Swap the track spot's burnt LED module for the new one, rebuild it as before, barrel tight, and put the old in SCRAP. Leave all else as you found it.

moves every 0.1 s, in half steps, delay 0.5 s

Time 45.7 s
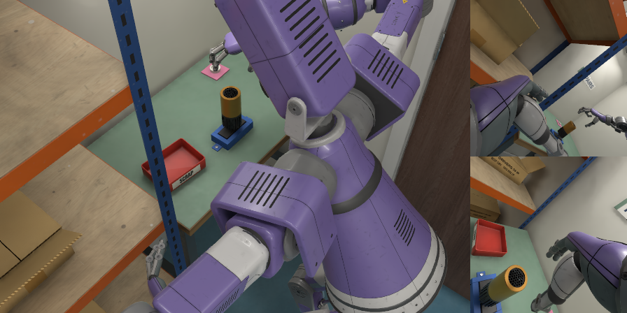C550 R493731521480596520402480497080t515499624i524593626m506594625r490541566e600677519 L470734380547503588588508453096t515512623i521394624m504394625r487393622e467667310

R493518489487532489500
R497512495492540494500
R500504498498552499500
R502502500500574498500
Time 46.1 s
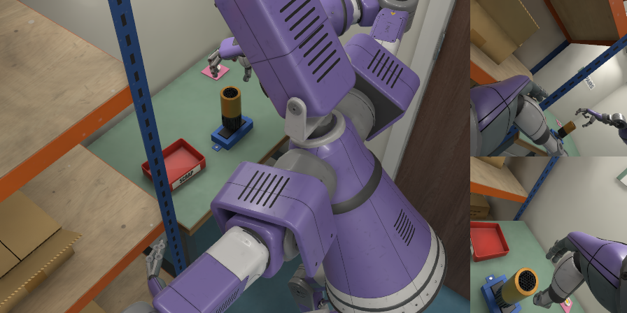C550 R492735518492599510403490523067t515507625i523589626m506590625r490541565e593692524 L470734380547503588588508453096t515512623i521394624m504394625r487393622e467667310

R500500500500590498500e401564500
R498500499500578500500e412536502
R498500499502560500500e433502504
R500500500501548498500e451456517
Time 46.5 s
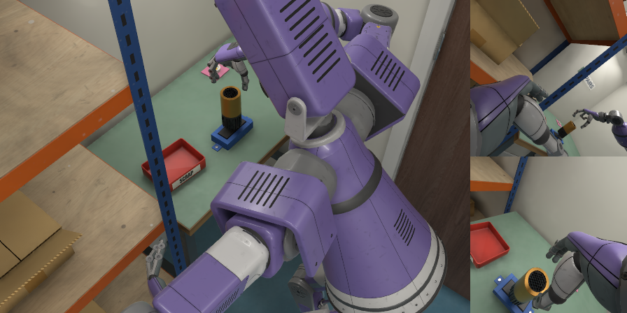C550 R491739515500600500412500547074t515502625i523591626m506591625r490541566e584706526 L470734380547503588588508453096t515512623i521394624m504394625r487393622e467667310

R500498500500548500500e461414524
R500500502500550500500e462396522
R500500500500552500500e456400513
R500500500500552498500e454412505
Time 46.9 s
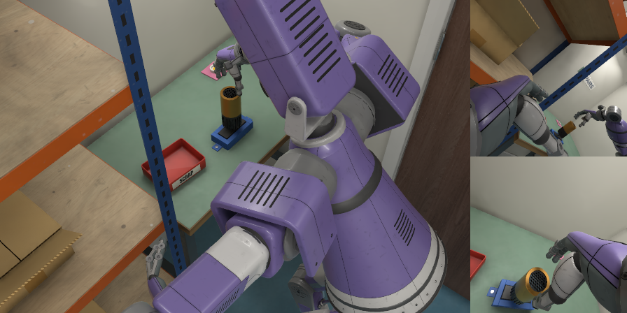C550 R490739515499600499450500586074t515502625i523591626m506591625r490541566e567716526 L470734380547503588588508453096t515512623i521394624m504394625r487393622e467667310

R502500501500554498500e452426498
R500498502500568500500e446424491
R500500500500588500500e434432484
R498498500500586500500e442448482
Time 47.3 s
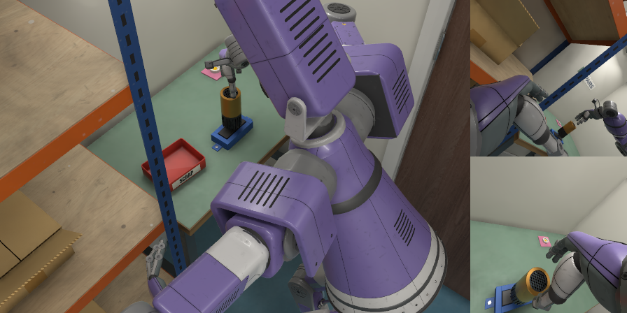C550 R490739515500600500483500599074t515502625i523591626m506591625r490541566e558702530 L470734380547503588588508453096t515512623i521394624m504394625r487393622e467667310

R500500500500572500500e459466485
R500498500500542500500
hold
R500500500500502500500
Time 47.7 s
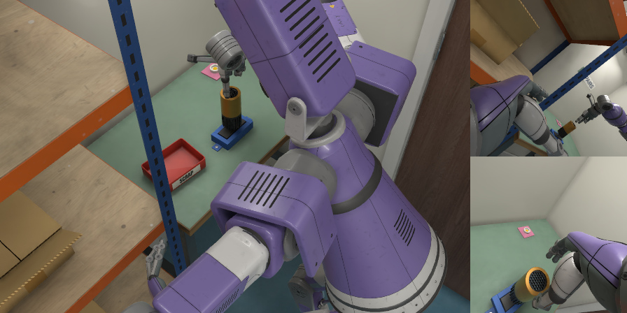C550 R491739515500600500525500597074t515502625i523591626m506591625r490541566e548685529 L470734380547503588588508453096t515512623i521394624m504394625r487393622e467667310

R500500500500500500500
R500502500m501499500
R500514500t500501500e498494499
R500530500t500509500i500496500m500495499r500500499e493488496
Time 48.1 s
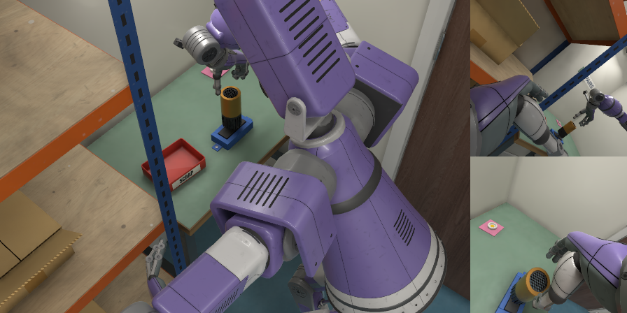C550 R491739515500600500568500573074t515502625i523591626m506591625r490541566e539677526 L470734380547503588588508453096t515512623i521394624m504394625r487393622e466667310

R500542500t500502500i500497500m500498500r500499500e488490495
R500550500t500506500i500497500m500496500e486498495
R500550500t500498500i501500500m500501501r500500501e487508497
R500540500e489512499
R500528500m500502500e494510500 Le503500497
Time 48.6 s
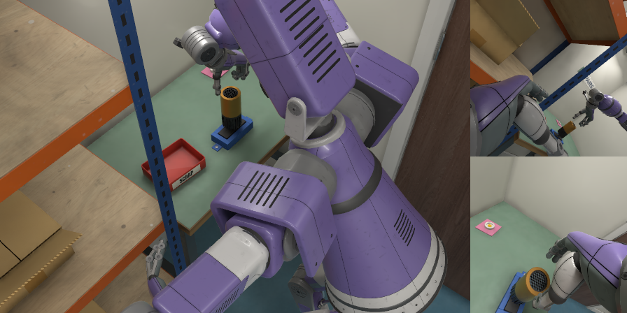C550 R491740515500600500569500572074t515502625i523591626m507590625r490541566e538677526 L470734380547503588588508453096t515512623i521394624m504394625r487393622e466667310

hold
hold
Ri499500500
Rm500499500
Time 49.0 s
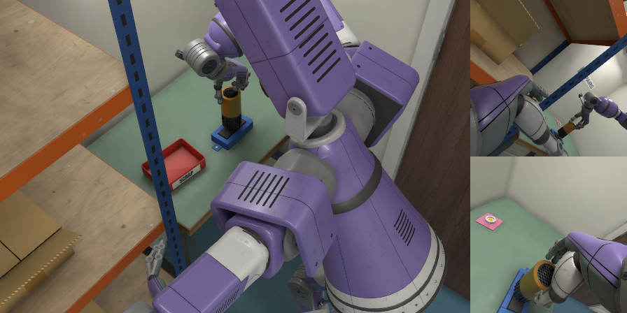C550 R491750515500600500569500572065t515508625i524588626m506586625r490540566e536676525 L470734380547503588588508453096t515512623i521394624m504394625r487393622e466667310

Rt500504500i500496500m500495500
hold
Ri500496500m500495500
Rt500503500i500495500m500495500
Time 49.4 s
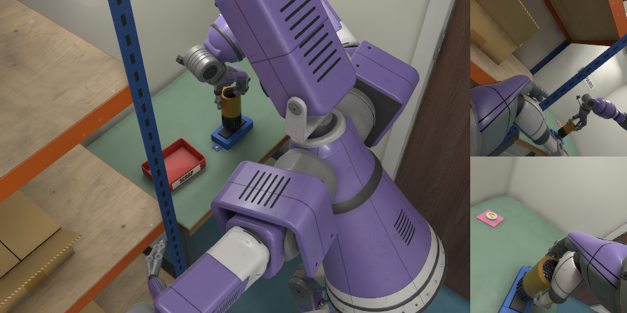C550 R491753515500600500569500572068t515506625i524588626m506588625r490540566e535678525 L470734380547503588588508453096t515512623i521394624m504394625r487393622e467667309

Rt500503500m500495500
Rt500503500i500495500m500495500
Rt500503500i500495500m500500499
Rt500499500i500495500
Rt500507499i500497499m500495499r500500499
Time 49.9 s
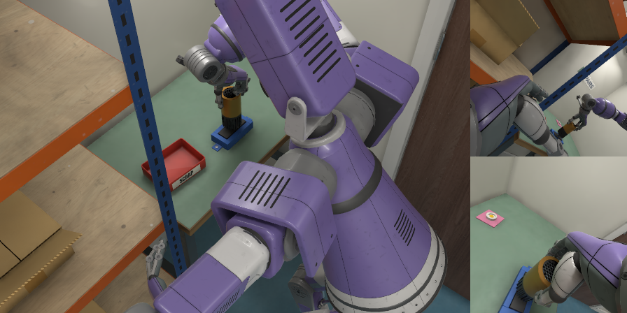C550 R491753515500600500569500572060t515509625i524584626m506583625r490540566e535678525 L470734380547503588588508453096t515512623i521394624m504394625r487393622e467667309

Rt501520497i499492498m500490498r500500497
Rt502530494i498486498m499485497
Rt502530494i498485498r500500497
R500500500500484500500t502531493i498483497m500483496r500500497
R500500500500462500500r500500497
